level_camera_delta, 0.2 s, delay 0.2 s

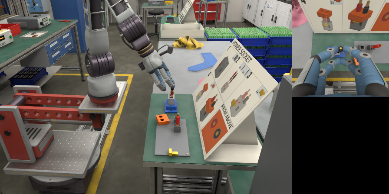R 75 401 811, 50 87 -4, -6 -1 -100, 6, tips 18 -10 147, 18 12 147, -18 5 145, -18 -5 145. Camera 517, -1 49 87, 100 2 0

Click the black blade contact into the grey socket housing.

R498500508501483501494t500523487i500466480m500473482r500527482
